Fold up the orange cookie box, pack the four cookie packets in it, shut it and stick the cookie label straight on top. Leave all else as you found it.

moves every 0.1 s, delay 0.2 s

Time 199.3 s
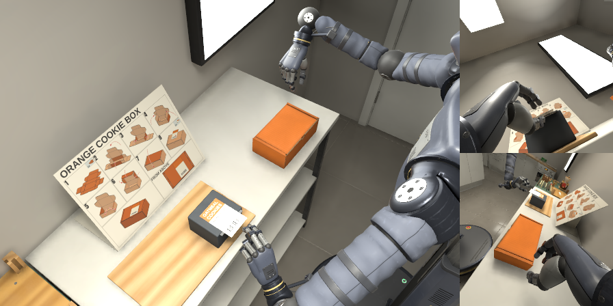C551 R554742522516598485433500426019t515523624i515570625m506543575r490540566l479539559e626713512 L509757386447509585505600492022t515472624i523434626m506435625r490460566l479461559e528707311

L486500510t500499500i500501500m500501500r499500500
L492500506t501494499i500504499m500503499r500500499
R500500499 Lt500501500i500500501m500500501r500500501
hold
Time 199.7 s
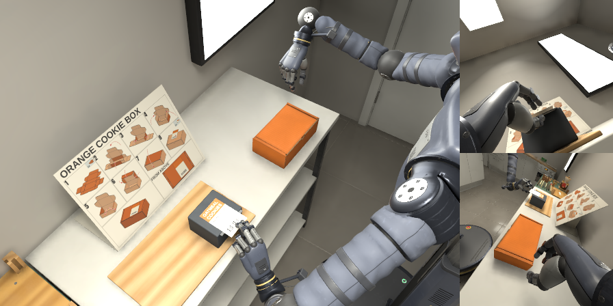C551 R554742522516598485433500426019t515523624i515570625m506543575r490540566l479539559e626713512 L503757391448509585505600493016t515468624i523437625m506437625r490460566l479461559e527708314

Lt500501500i500499500m499500500
L500500500t500494499i500504499m500504499r500500499l500500499
Lt500500501i500503499m500502499r500500499l500501500
Lt500495499i500505499m500504499r500500498l500500499
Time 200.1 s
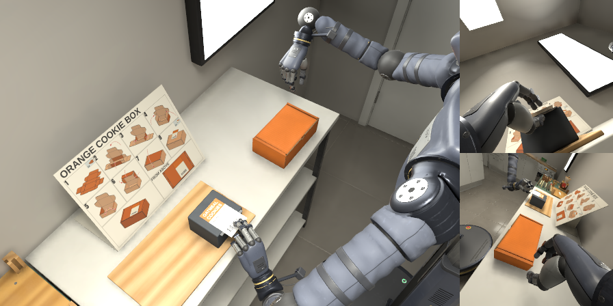C551 R554742522515598485433500426019t515523624i515570625m506543575r490540566l479539559e626713512 L502757391447509585505600493016t515468624i523437626m506438625r490460566l479461559e527708314

Lt500501501i500500501m500500501r500500501l500500501
Lt500496499i500501500m500502500r500499500l500499500
Lt500500501i500501501m500502501r500500501l500500501
Lt500497499i500502499m500502499
Lt501492497i499505498m500504498r500500498l500500498
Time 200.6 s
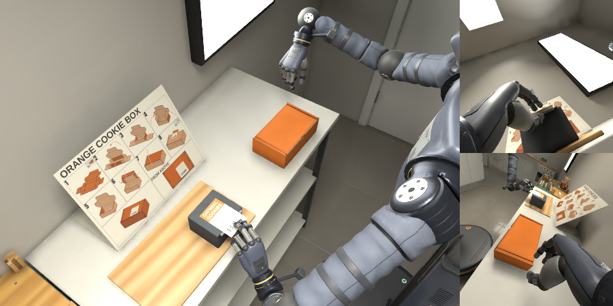C551 R554742522516598485433500426019t515523624i515570625m506543575r490540566l479539559e626713512 L502757391447509585505600493008t515464624i524441625m506441625r490460566l479461559e527708314

Lt500498499i500502499m500501499r499500500l501500500
Lt500496499i500503499m500503499r500500499l500500499
Lt499502502i501501501m500502501r500500501l500500501
Lr500500501
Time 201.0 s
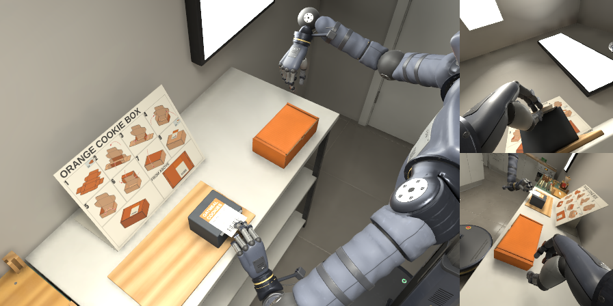C551 R554742522516598485433500426019t515523624i515570625m506543575r490540566l479539559e626713512 L502757391447509585505600493000t516459622i523444624m506444624r490460565l479461558e527708314

Lt499505501i500502501m500497501
Lt500504501i500504501
Li500504500
Lt501494499i499501499m500503499r500500499
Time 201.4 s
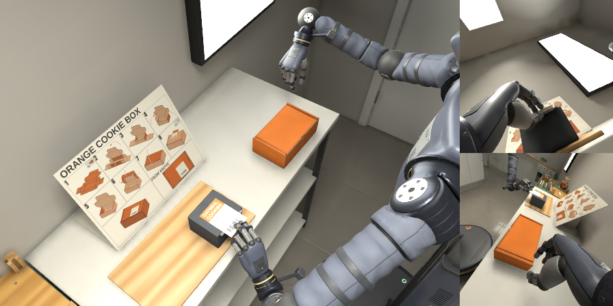C551 R554742522516598485433500426019t515523624i515570625m506543575r490540566l479539559e626713512 L502757391447509585505600493001t515462624i524445625m506445625r490460566l478461559e527708314

Lt501487496i498504497m500507498r500500497l501500498
Lt502482493i498506496m499509496
Lt501486494r500500497l501500497
Li498507497r500500497
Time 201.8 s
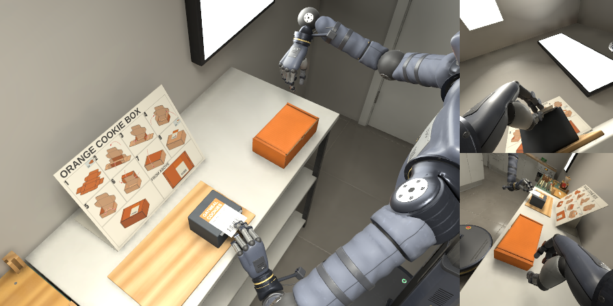C551 R554742522515598485433499426019t515523624i515570625m506543575r490540566l479539559e626713512 L502757391447509585505600493000t516460624i523447625m506446624r490460565l478461559e527708314

Lm500506498l501500498
Lt501488496r500500497l500500498
L501500499l500500498
Lr500499497l500500498
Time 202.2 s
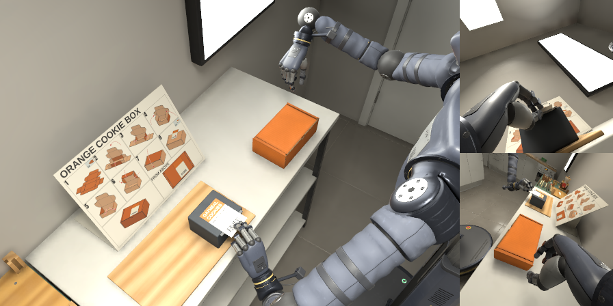C551 R554742522515598485433499426019t515523624i515570625m506543575r490540566l479539559e626713512 L502757391447509585505600493000t515458623i523447625m506447624r490460561l479461556e527708314

L500500499r500499497l500499498
Lm500506497l500499498
hold
L501499499r500499499l500499499
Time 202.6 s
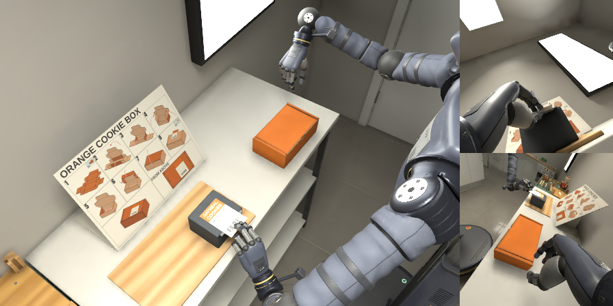C551 R554742522516598485433500426019t515523624i515570625m506543575r490540566l479539559e626713512 L502757391447509585505600493000t515458623i523447625m506447624r490460558l479460553e527708314

L504496497
L507492494
L513489490t502487495m499506497r499499499l500499499
L517485487
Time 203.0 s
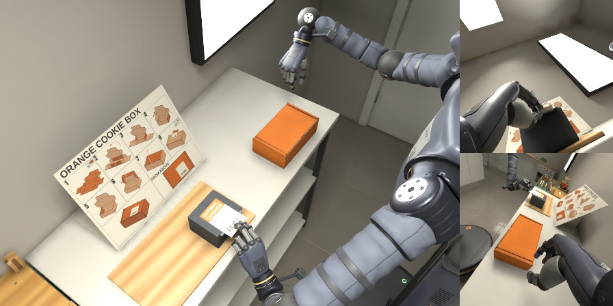C551 R554742522516598485433500426019t515523624i515570625m506543575r490540566l479539559e626713512 L503756391447509584505600492000t515459623i523447624m507447624r490459557l478459552e527707313

L517482488
L516480491
L517477498
L519476508
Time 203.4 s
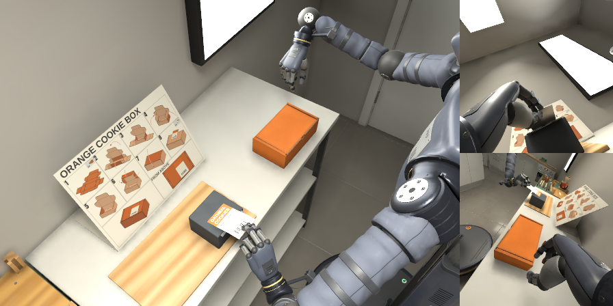C551 R554742522515598485433499426019t515523624i515570625m506543575r490540566l479539559e626713512 L509751386447509584505600492000t515458623i523447624m506447624r490458556l478458551e528703307

L521483526
L522493541501501500500e492514520
L522499548501501500500e491521529
L521500549e493522530
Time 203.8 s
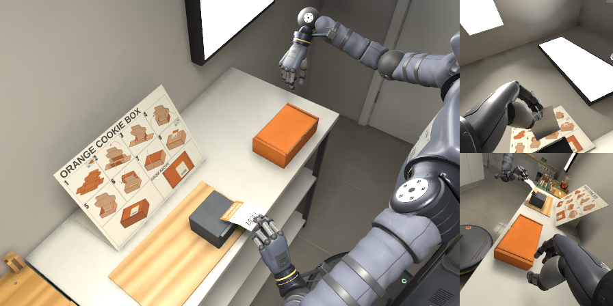C551 R554742522516598485433500426019t515523624i515570625m506543575r490540566l479539559e626713512 L517742390447509584505600492000t515458623i523447624m506447624r490458556l478458551e529699303

L522499548e496523531
L523499547e497522533
L522498547500501500500
L522499548
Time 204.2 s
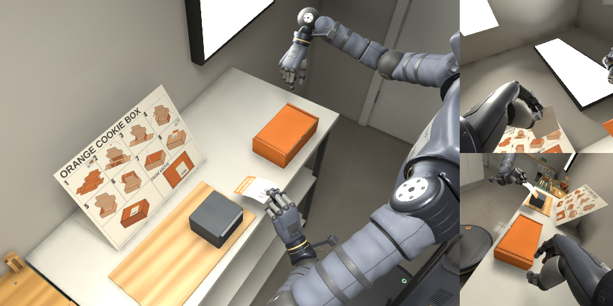C551 R554742522516598485433500426019t515523624i515570625m506543575r490540566l479539559e626713512 L527741413448509585505600493000t515458623i523447624m506447624r490458556l478458551e526711320

L521499548
L521499548e504520540
L522499548e506518542
L523499548e509517541
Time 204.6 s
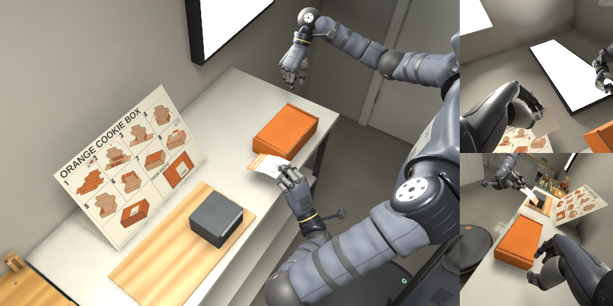C551 R554742522516598485433500426019t515523624i515570625m506543575r490540566l479539559e626713512 L537741434448508585505600493000t515458623i523447624m506447624r490458556l478458551e527720336

L522499547e512516540
L522499547500501500500e513514541
L522499547e515512541
L521500547e518510541
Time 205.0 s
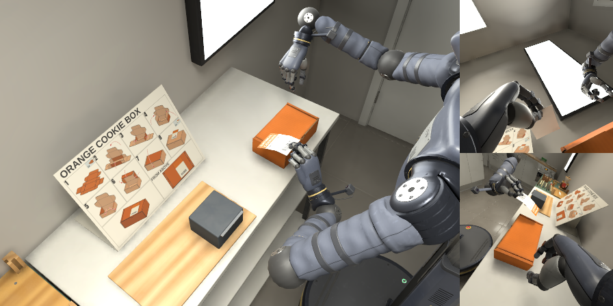C551 R554742522516598485433500426019t515523624i515570625m506543575r490540566l479539559e626713512 L545741452449508585505600493000t515458623i523447624m506447624r490458556l478458551e531726350

L517503544
L512507539
R500500500 L503513527
L495518515
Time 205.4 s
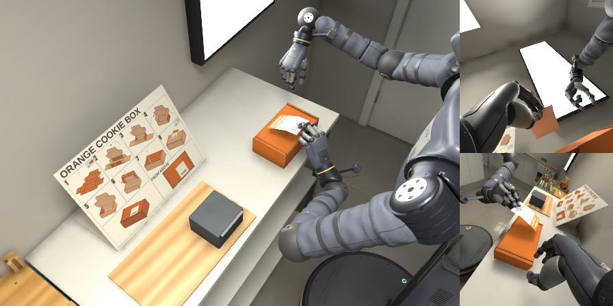C551 R554742522515598485433500426019t515523624i515570625m506543575r490540566l479539559e626713512 L554741473449508586505600493000t515458623i523447624m506447624r490458556l478458551e539731368

L493519506499501499500
L497517501498501499500t501487495m500507497r500499500
L501514499497500498500
L503511498496500498500
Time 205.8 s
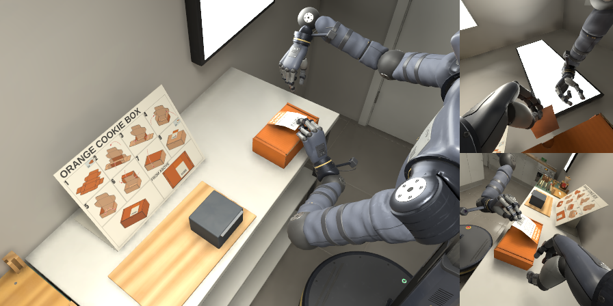C551 R554742522516598485433500426019t515523624i515570625m506543575r490540566l479539559e626713512 L553748481450509586505600493000t515458623i523447624m506447624r490458556l478458551e544733375

L503506498i500506498m499507496
hold
hold
L499500500
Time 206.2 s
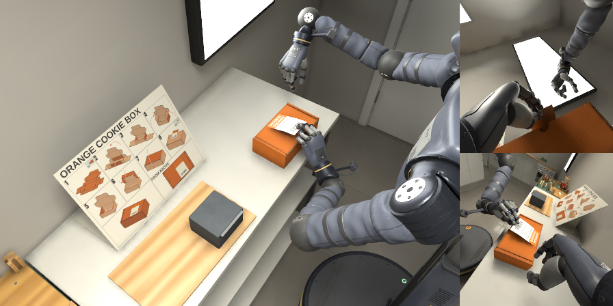C551 R554742522515598485433499426019t515523624i515570625m506543575r490540566l479539559e626713512 L554753480450513586507599489000t515458623i523447625m507448624r490457556l478458551e545734374

R498500497
R489503482 L499498501
R479506466 L499497501
R474508458 L499499501500499499500
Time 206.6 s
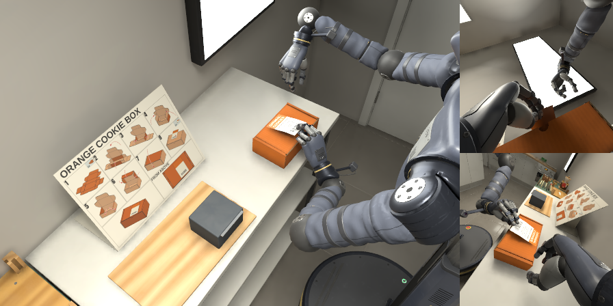C551 R553742522515598485433499426019t515523624i515570625m506543575r490540566l479539559e626713512 L554753480450513586507599489000t515458623i524447625m506448624r490457556l478458551e545734374

R474508457 L499502501
R476511459 L500502501500499500500
R479514465
R487520474
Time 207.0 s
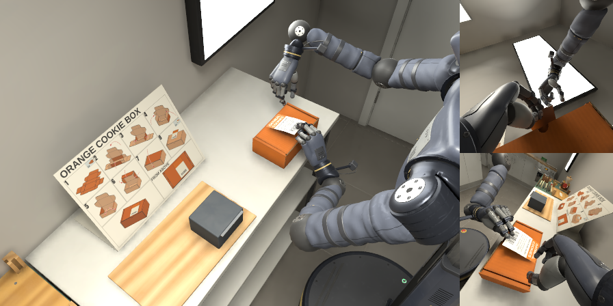C551 R542746504516598485433500426019t515523624i515570625m506543575r490540566l479539559e619719504 L554753481449514585508599489000t515458623i524447625m506448624r490457556l478458551e546734375

R494524484
R499521493
R500515499
R500513500
